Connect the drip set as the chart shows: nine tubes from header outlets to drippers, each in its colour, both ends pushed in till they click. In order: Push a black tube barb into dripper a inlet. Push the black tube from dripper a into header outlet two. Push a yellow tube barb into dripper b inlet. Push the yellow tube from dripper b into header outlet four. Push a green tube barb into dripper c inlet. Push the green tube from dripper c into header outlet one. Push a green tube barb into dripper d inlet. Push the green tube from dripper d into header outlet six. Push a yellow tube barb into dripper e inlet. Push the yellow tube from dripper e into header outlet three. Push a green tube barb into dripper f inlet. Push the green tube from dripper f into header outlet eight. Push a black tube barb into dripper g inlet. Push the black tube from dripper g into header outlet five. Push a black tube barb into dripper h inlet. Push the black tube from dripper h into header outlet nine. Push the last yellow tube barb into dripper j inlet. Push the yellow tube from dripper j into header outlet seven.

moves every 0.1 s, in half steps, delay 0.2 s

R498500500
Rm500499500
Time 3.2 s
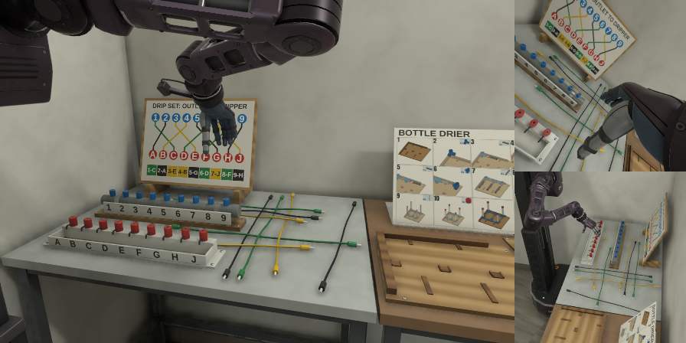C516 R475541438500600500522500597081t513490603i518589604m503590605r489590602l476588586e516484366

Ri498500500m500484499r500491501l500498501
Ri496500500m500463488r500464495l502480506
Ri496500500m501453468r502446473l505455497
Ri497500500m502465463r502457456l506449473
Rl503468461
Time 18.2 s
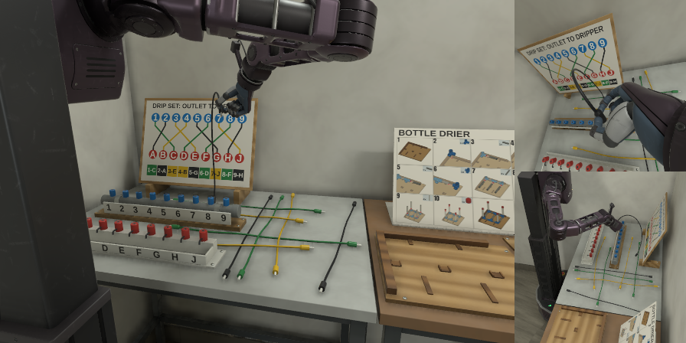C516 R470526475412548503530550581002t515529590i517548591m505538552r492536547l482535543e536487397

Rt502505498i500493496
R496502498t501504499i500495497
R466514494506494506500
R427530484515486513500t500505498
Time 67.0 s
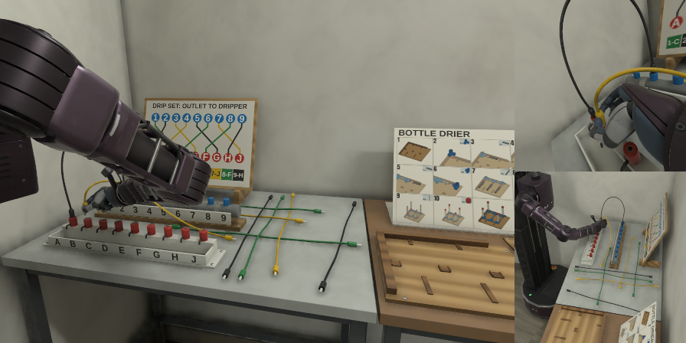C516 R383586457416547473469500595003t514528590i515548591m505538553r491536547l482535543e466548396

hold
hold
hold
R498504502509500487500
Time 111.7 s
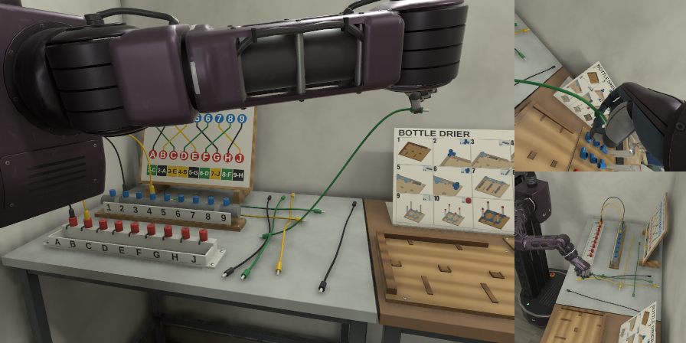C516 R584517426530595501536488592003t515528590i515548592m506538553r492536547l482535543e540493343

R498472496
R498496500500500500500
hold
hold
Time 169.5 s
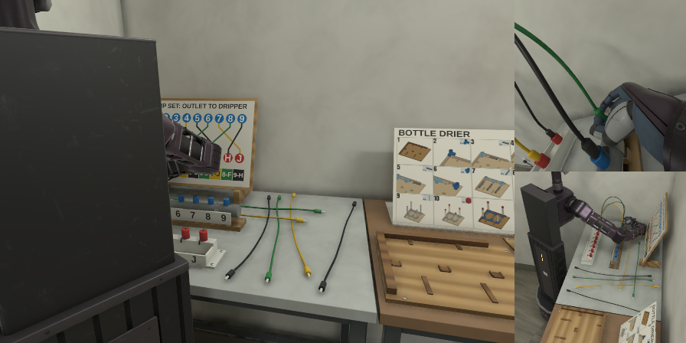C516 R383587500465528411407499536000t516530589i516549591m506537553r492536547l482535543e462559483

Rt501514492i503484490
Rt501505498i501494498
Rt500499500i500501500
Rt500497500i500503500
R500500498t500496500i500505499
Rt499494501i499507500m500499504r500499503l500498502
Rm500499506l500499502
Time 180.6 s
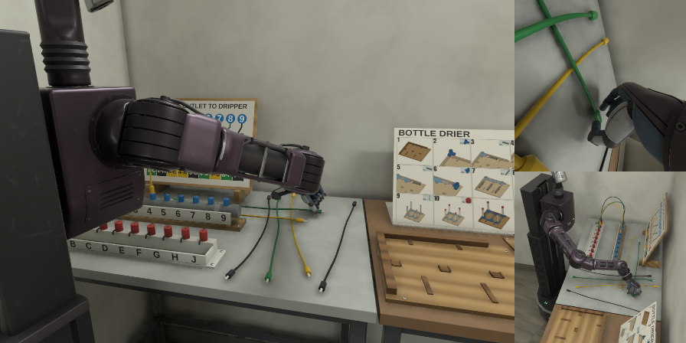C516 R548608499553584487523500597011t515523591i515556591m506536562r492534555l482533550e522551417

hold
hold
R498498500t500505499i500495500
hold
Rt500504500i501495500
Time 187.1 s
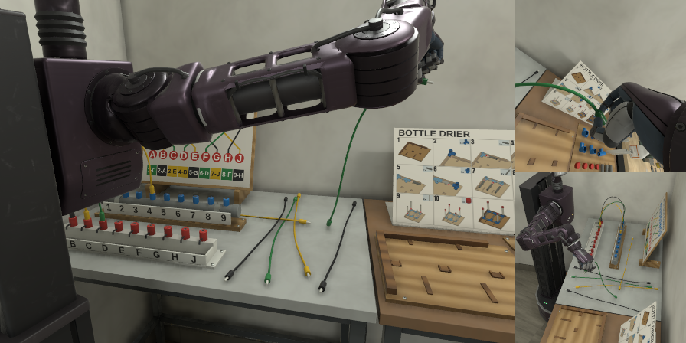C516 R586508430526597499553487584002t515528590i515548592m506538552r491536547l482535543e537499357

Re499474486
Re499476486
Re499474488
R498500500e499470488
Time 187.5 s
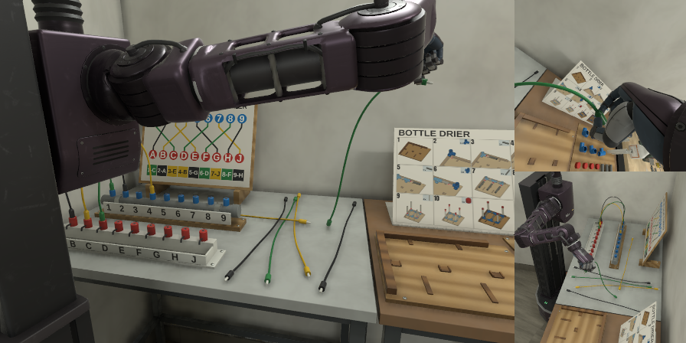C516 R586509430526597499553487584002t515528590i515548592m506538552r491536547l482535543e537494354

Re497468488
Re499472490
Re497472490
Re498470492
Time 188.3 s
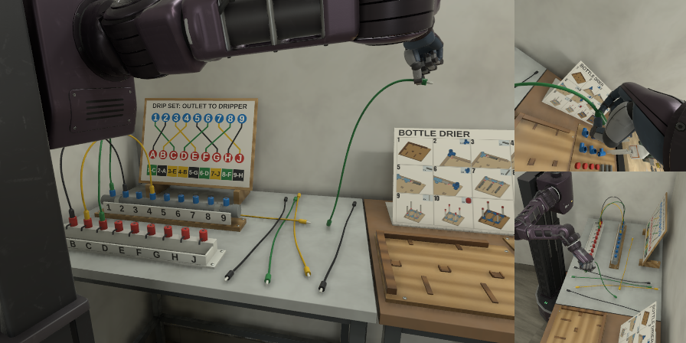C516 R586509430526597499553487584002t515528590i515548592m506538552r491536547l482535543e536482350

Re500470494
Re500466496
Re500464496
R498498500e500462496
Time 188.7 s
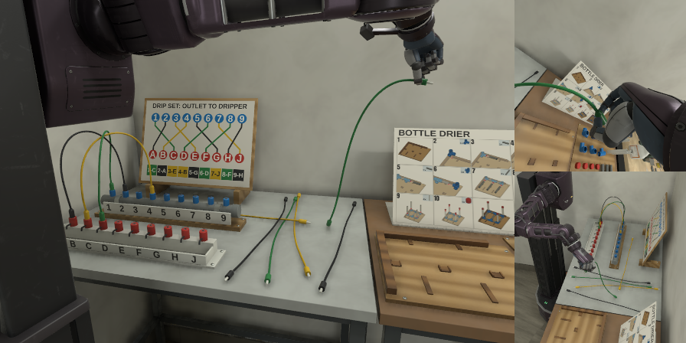C516 R586509430526597499553487584002t515528590i515548592m506538552r491536547l482535543e536476349

Re500462498
Re500466498
Re500474500
R496498500e500478500
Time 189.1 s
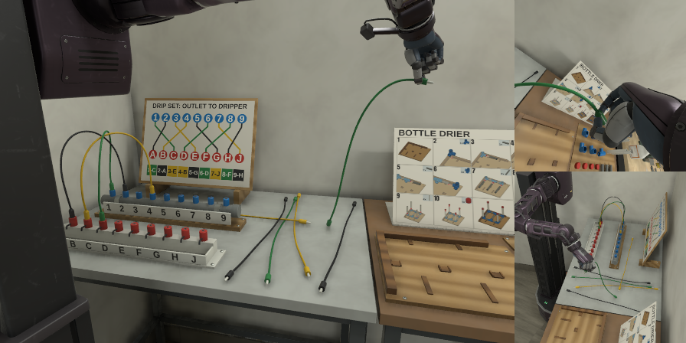C516 R586509430526597499553487584002t515528590i515548592m506538552r491536547l482535543e536469349

Re500482500
hold
Re500488502
hold
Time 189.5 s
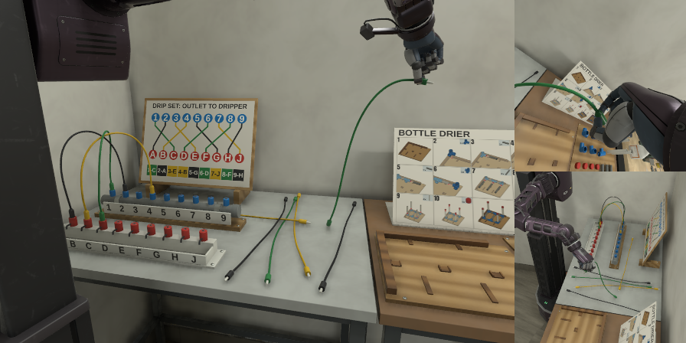C516 R586509429526597499553487584002t515528590i515548592m506538552r491536547l482535543e536465349

R498496502
hold
hold
hold
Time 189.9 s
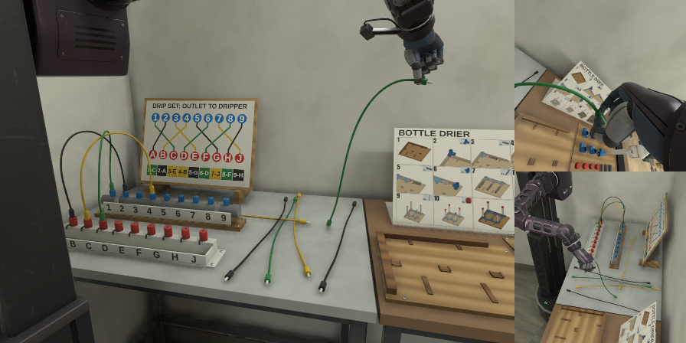C516 R586508430526597499553487584002t515528590i515548592m506538552r491536547l482535543e536464349

R496498502 B500500498
R495498510500498500500 B500501495
R493498516500496500500 B500501492
R493498516 B500501492
R495498510 B500500494
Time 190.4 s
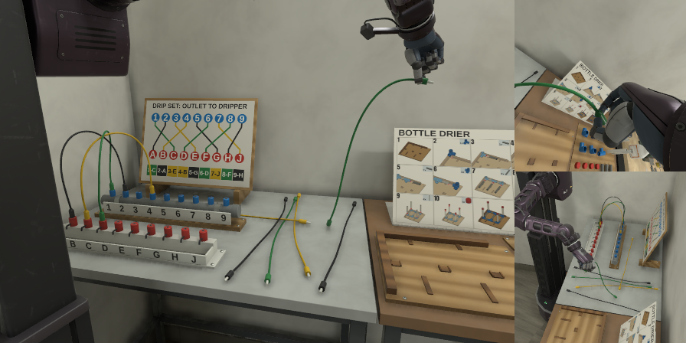C516 R586508429526597499553487584002t515528590i515548592m506538552r491536547l482535543e536463349

R496498504
hold
Rt502512495i503486490
hold
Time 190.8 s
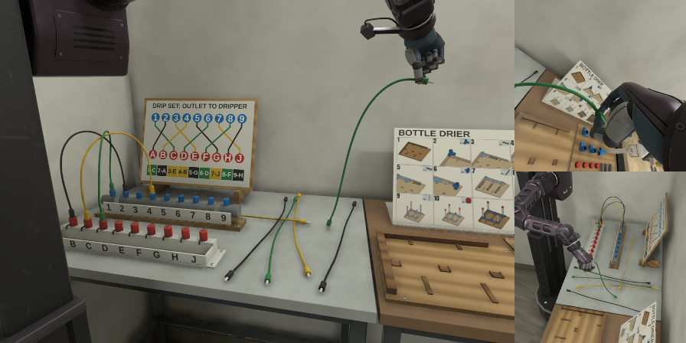C516 R586508429526597499553487584002t515528590i515548592m506538552r491536547l482535543e536463349

hold
R478504495501504514500
R461510488500510530500
R451512485500512538500
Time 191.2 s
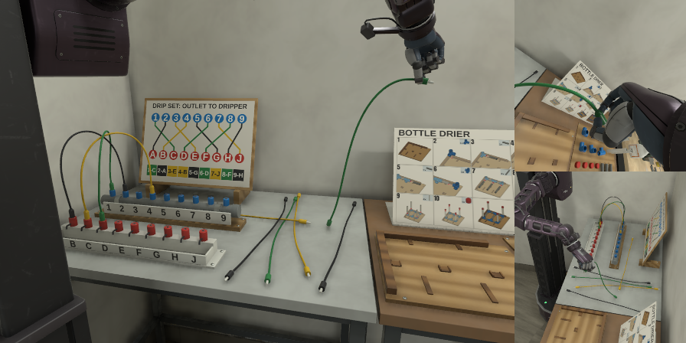C516 R585509429522597499555488583002t515528590i516548592m506538552r491536547l482535543e535463348

R451512485500510538500
R451514485502510538500
R451514485500512536500
R451514485500512536500
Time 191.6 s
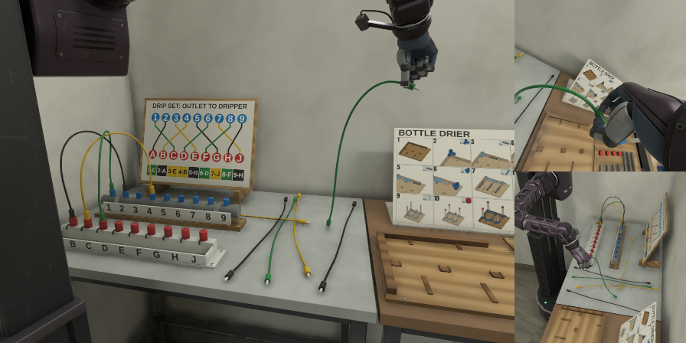C516 R574512425495600499562504578002t515528590i516548592m506538552r491536547l482535543e535464346

R451514485500512538500
R453516489500510538500
R451516493502508538500
R452516499504504538500
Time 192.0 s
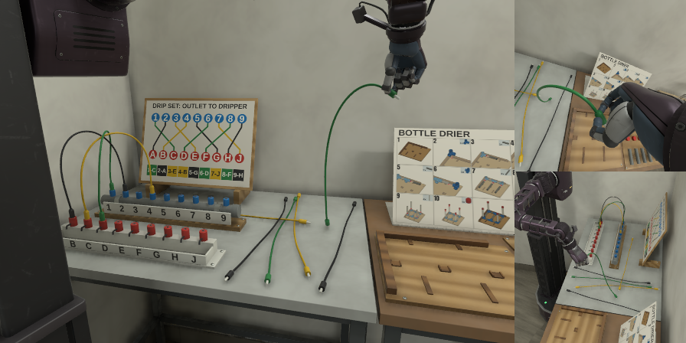C516 R564515422469595501565520573002t515528590i516548592m506538552r491536547l482535543e534465344

R452518507504500538500
R453518515504496538500
R453518521506494538500
R453520521508494538500
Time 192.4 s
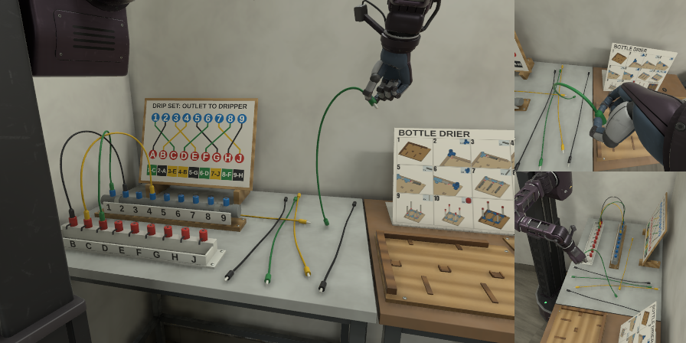C516 R553519423445583504558535573002t515528590i516548592m506538552r491536547l482535543e534465345

R453520521508494538500
R453520521508494536500
R451520521508494538500
R451520521508494538500
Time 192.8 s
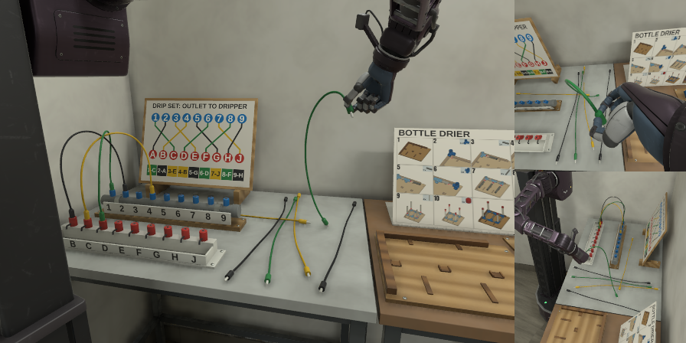C516 R543522428424565505544545578002t515528590i516548592m506538552r491536547l482535543e536466350

R455520521506496534500
R471512514505498522500e505506520
Re502496508
hold
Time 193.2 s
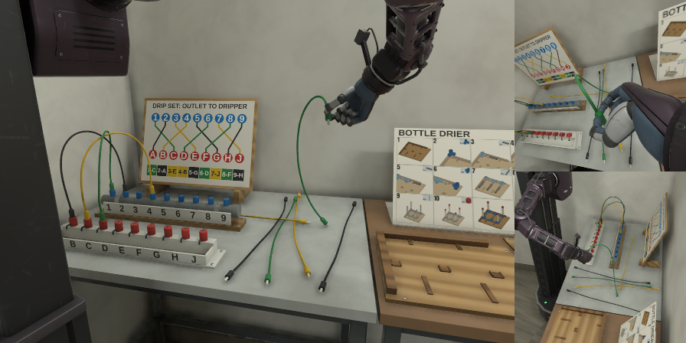C516 R535526431412547505531550581002t515528590i516548591m506538552r491536547l482535543e537468356

hold
hold
R454514505506494506500
R411528511515486513500
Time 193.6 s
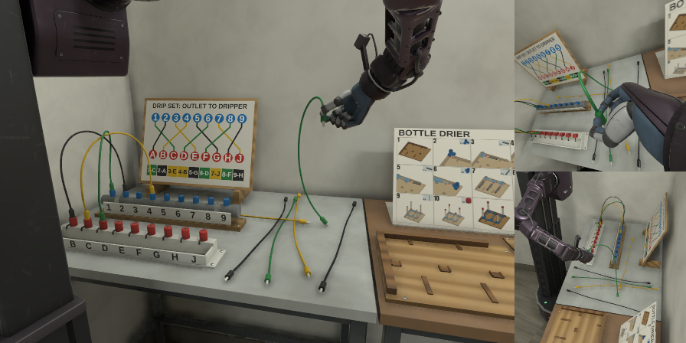C516 R534526431411546505530549582002t515528590i516548591m506538552r491536547l482535543e538468356

R389534513521484515500
R391534513523484515500e498532508
R391534513523484515500e497546510
R391534513521484515500e495556516
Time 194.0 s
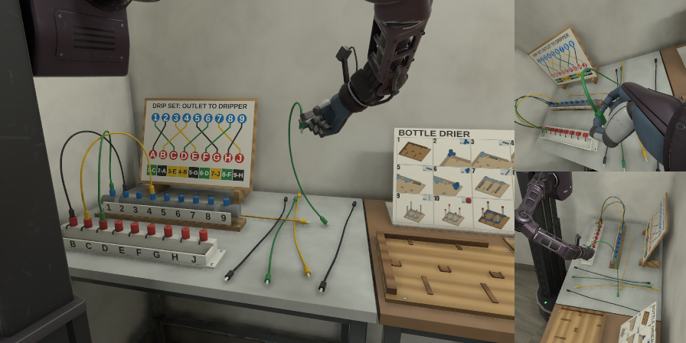C516 R515532434407537501517541590002t515528590i516548591m506538552r491536547l482535543e538472357

R389536515521484515500e491564519
R389534515521484517500e487572521
R391534515521484515500e479582521
R391536515521486515500e473586522
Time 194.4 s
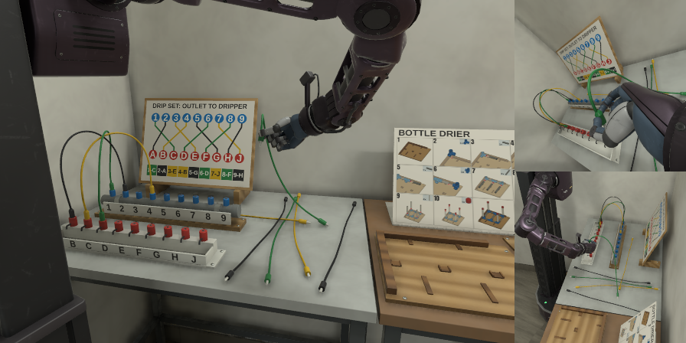C516 R492539436404526494502528596002t515528590i516548591m506538552r491536547l482535543e536485361

R393538515519486511500e465586520
R393540515516486507500e457588521
R395542516514488499500e453584521
R397544520512492495500e453572525
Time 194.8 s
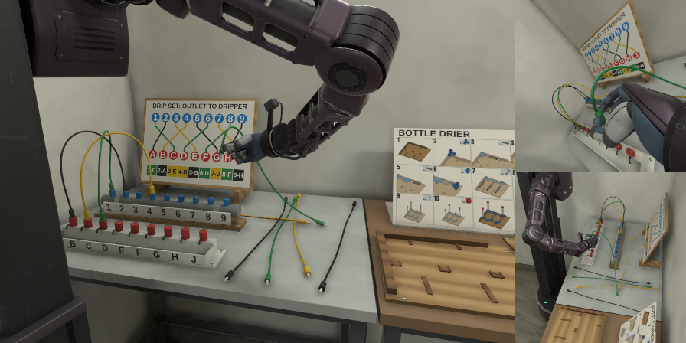C516 R473545439403520488491515598002t515528590i516547591m506538552r491536547l482535543e529503366

R397544520510492493500
R397546520509492491500
R399546520509492491500
R399546520509492491500
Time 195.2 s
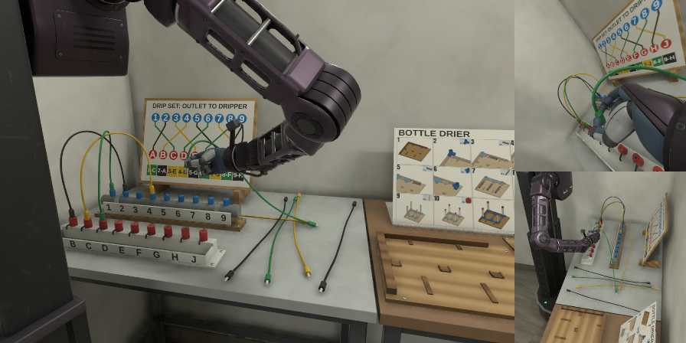C516 R449556443405524482483507598003t515528590i516547591m506538552r491536547l482535543e519517373

R399546520509490491500
R399548520509490489500e445538555
R403548520509492489500e443532554
R409550518509492489500
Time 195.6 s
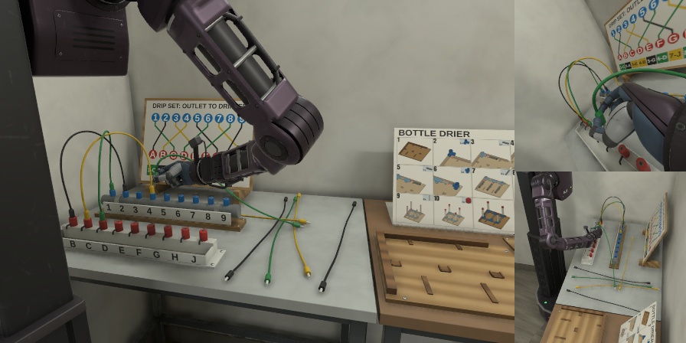C516 R431565446407530478478502597003t515528590i516547591m506538552r491536547l482535543e507527384

R423554515505494488500
R435556514503494484500
R447552513503496482500
R457544513503496482500
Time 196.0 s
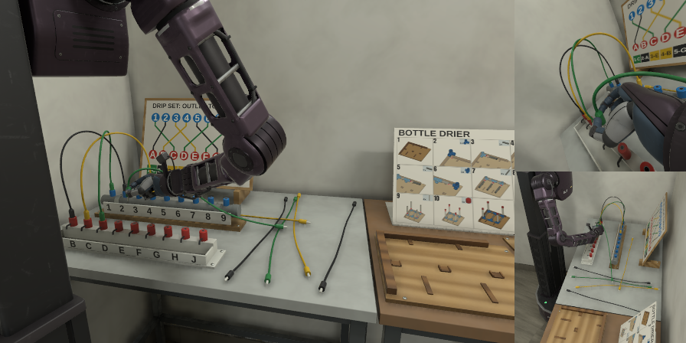C516 R412577450412539474472499596003t515528590i516547591m506538552r491536547l482535543e494533393

R474532508
R492520502
R500512500500500498500
R498508500
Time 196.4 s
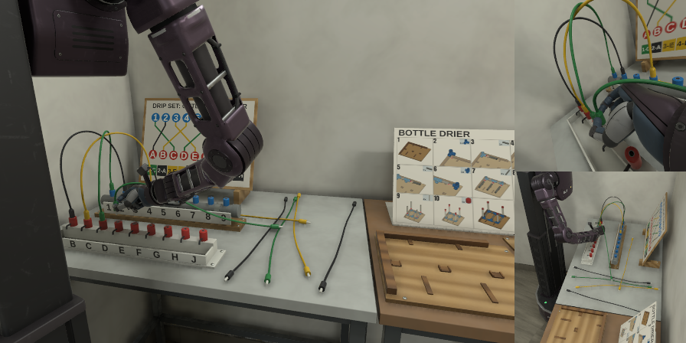C516 R406585452415546473470500595003t515528590i516547591m506538552r491536547l482535543e488534397

hold
R498502500
hold
hold
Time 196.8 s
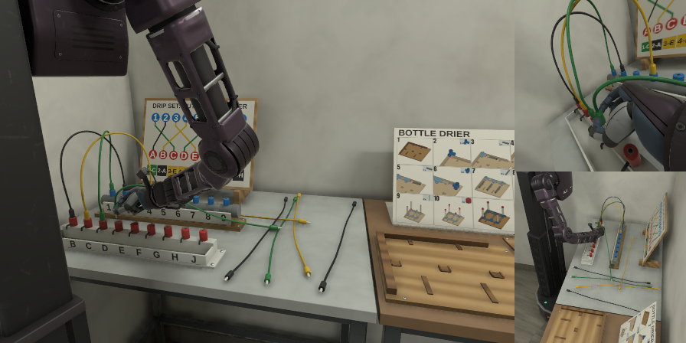C516 R406586452416547473470500595003t515528590i516547591m506538552r491536547l482535543e487534397

hold
hold
R500500502
R500502504
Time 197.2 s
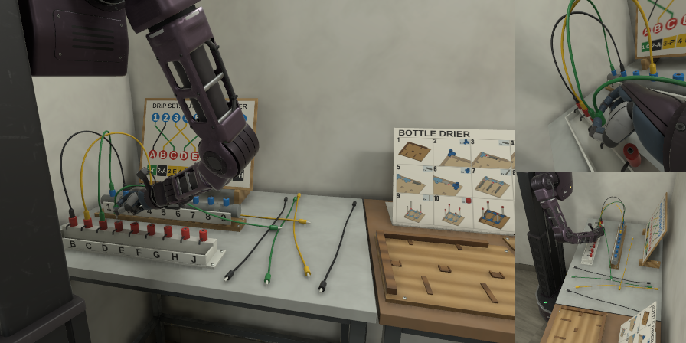C516 R406586452416547473470500595003t515528590i516547591m506538552r491536547l482535543e487534397

hold
hold
R498500500
hold
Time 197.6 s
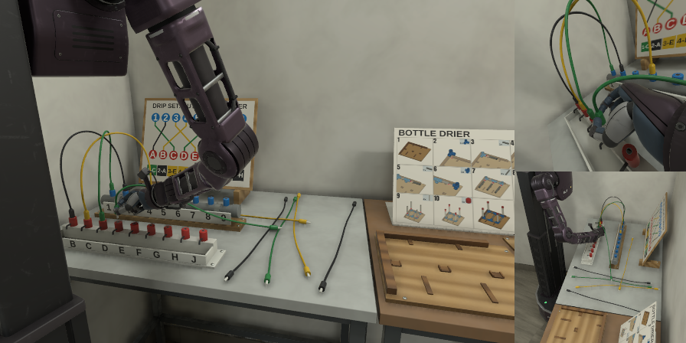C516 R406586452416547473470500595003t515528590i516547591m506538552r491536547l482535543e487534397

hold
hold
hold
hold
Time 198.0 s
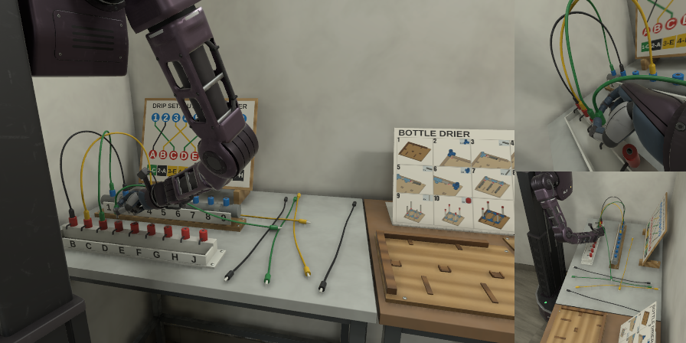C516 R406586452416547473470500595003t515528590i516547591m506538552r491536547l482535543e487534397

R498506500508500498500
R498512500514500497500
R496514500
R496514500
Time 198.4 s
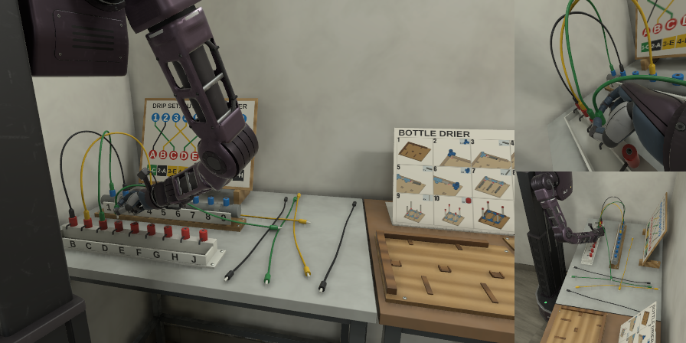C516 R406587452416548475470497595003t515528590i516547591m506538552r491536547l482535543e486535396

R498514500
R500514500
R500514500
R500514498
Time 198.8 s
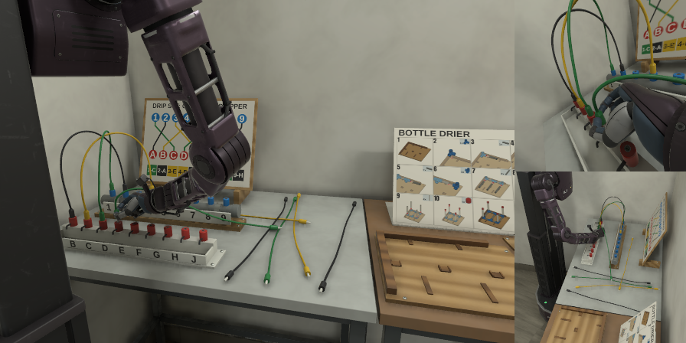C516 R406589452416549476470495595003t516528590i516547591m506538552r491536547l482535543e483536395

hold
hold
hold
hold
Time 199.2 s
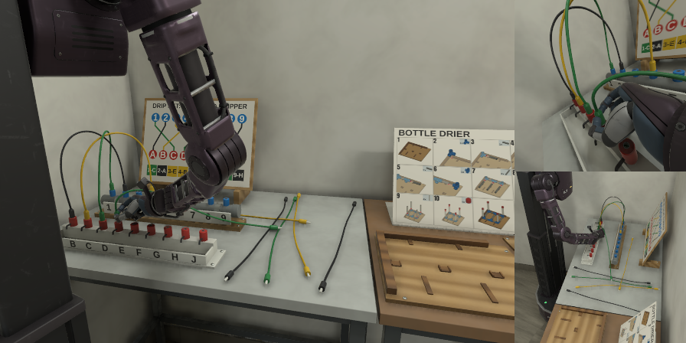C516 R406591452416549476470494595003t517528590i516547591m506538552r491536547l482535543e482537395

hold
hold
R502508496t501518491i504482487
R504510492t501520489i504481485
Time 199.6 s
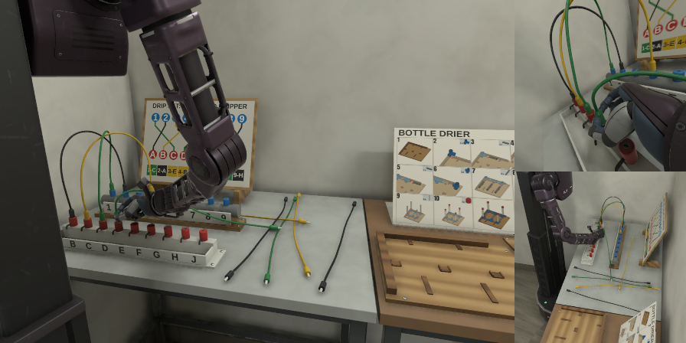C516 R406591452416549476470494595003t517528590i516547591m506538552r491536547l482535543e482537395

R504512492
R504514494i505480484
R504516494
R504518494
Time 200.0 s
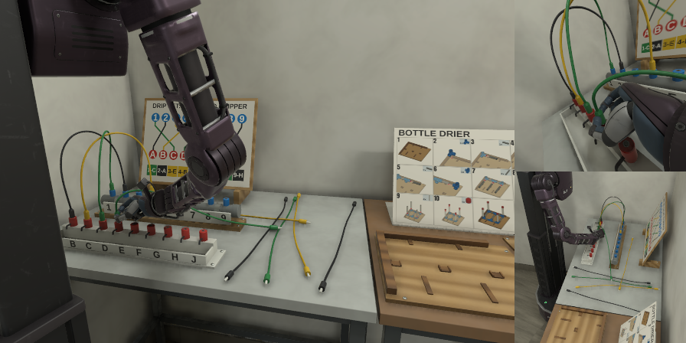C516 R406591452416549476470494595002t517529590i516548591m506538552r491536547l482535543e481537394

R504520494
R502518496t501520488i504481486
R502514498
R502516498
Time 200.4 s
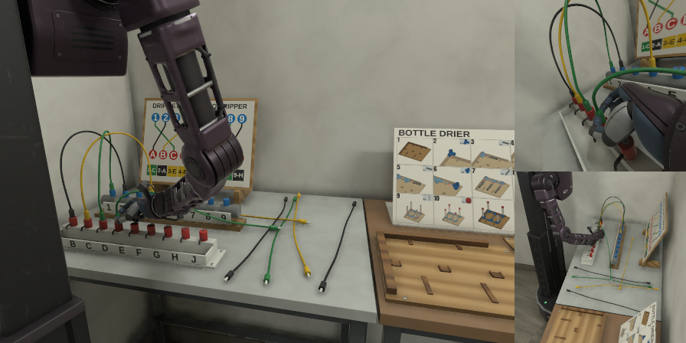C516 R406592452416549476470494595002t517529590i516548591m506538552r491536547l482535543e480537394

hold
hold
hold
hold
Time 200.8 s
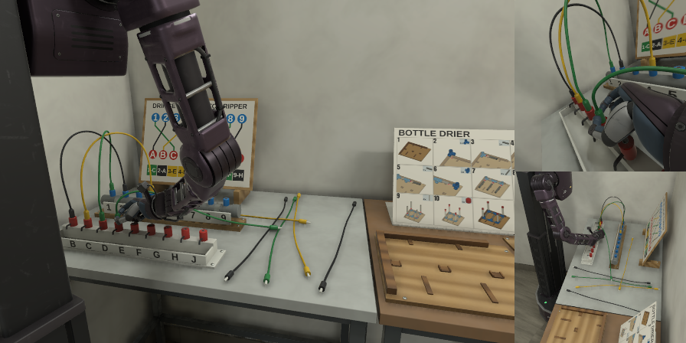C516 R406592452416549476470494595002t517529589i516548591m506538552r491536547l482535543e479537394

hold
hold
R500506500
R498498502
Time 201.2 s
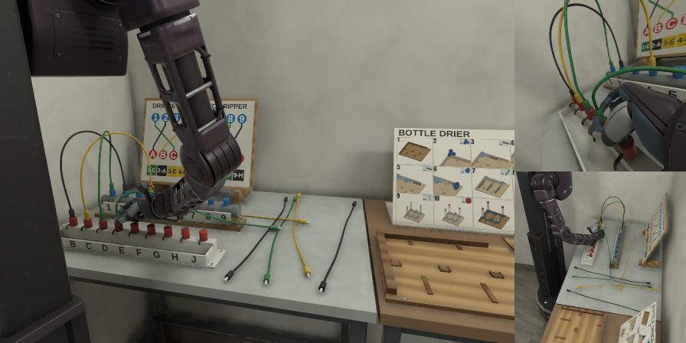C516 R406593452416549476470494595002t518529589i516548591m506538552r491536547l482535543e479537394

R498498502
hold
hold
Rt500511495i502489494
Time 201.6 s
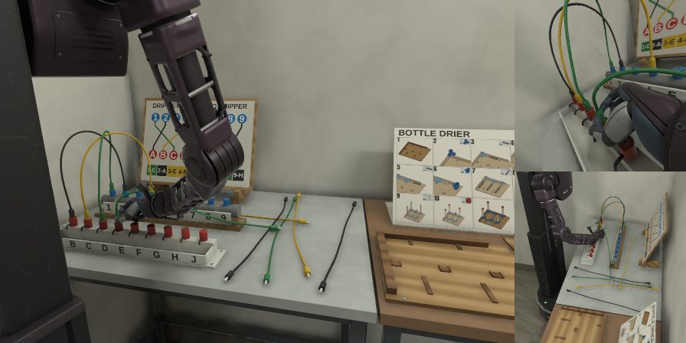C516 R406592452416549476470495595002t517529590i516548592m506538552r491536547l482535543e481537394

Rt501500500i500499500
Rt500498500i500502500
Rt500496500i500504500
Rt499494501i499508500m500499502r500500501l500500501
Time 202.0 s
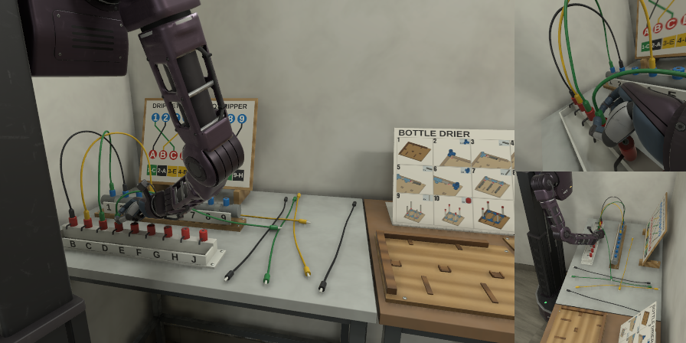C516 R406592452416549476470495595004t517527590i515549592m506538552r491536547l482535543e481537394

Rt498493501i499508499m500499505r500498505l501498503
Rt498498500i499504500m500500506r500499504l500499503
Rm500500505r500498504l501498505
Rm500500505r500500504
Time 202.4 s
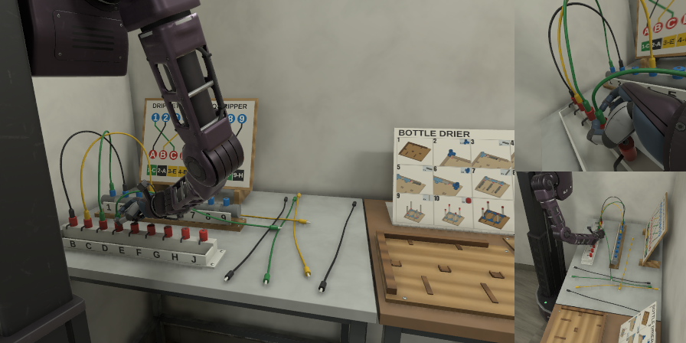C516 R406592452416549476470495595013t515521591i514557591m506537556r491535549l482534545e480537394

Rr500500504l501499503
hold
Rl500500501
Rr500500501
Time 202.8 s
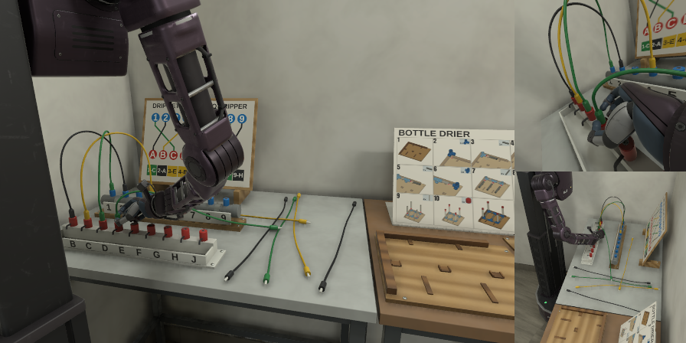C516 R406592452416549476470495595012t514522590i514557592m506537562r491534554l482533549e480537394

R508494500e516494503
R526480500m500499501
R544470493
R551464481500500498500
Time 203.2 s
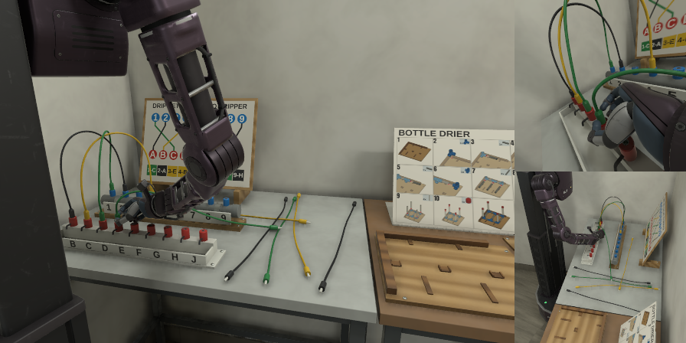C516 R408590452416549476470495595012t514522590i514557592m506537562r491534555l482533550e484536395

R558462470502500494500
R564458470503502488500
R567458474503502482500e603436506
R567460484503504476500e603410540
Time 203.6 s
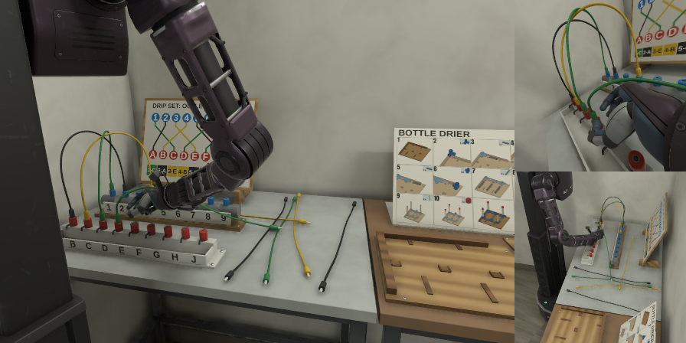C516 R421583447419554477470495595012t514522590i514557592m506536563r491534555l482533550e501530390

R564462494502504474500
R566458498502504474500e570362602
R570460496502504472500e548360597
R578460495504504466500e531364578
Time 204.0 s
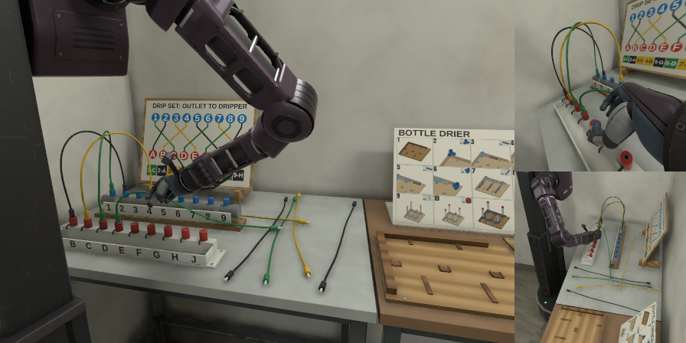C516 R435575444429568482473498596012t514522590i514557592m506536563r491534555l482533550e519507404

R580458495504504462500e520372557
R584456495504504462500e523392521
R584456495504504462500e533416482
R562466494502502472500e528450468
